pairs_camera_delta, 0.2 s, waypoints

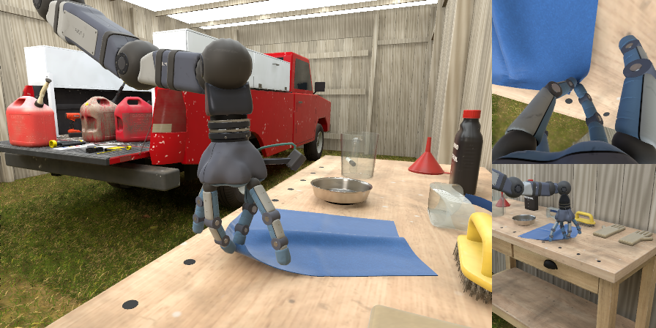R -16 113 482, 5 99 15, -69 14 -70, 0, tips 0 -5 149, 89 0 145, 0 11 149, -90 0 145. Base. Camera 347, 1 -98 -19

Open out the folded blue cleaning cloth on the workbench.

position x=-37 y=+4 z=+0 rotation rx=+2.0 ry=+14.7 rz=+5.7 thumb thumb_x=+0 thumb_y=+14 thumb_z=-8 index index_x=+0 index_y=+0 index_z=+0 middle middle_x=+0 middle_y=-19 middle_z=-10 ring ring_x=+0 ring_y=+0 ring_z=+0 | base forward=+0 left=+0 turn_left=+0.0
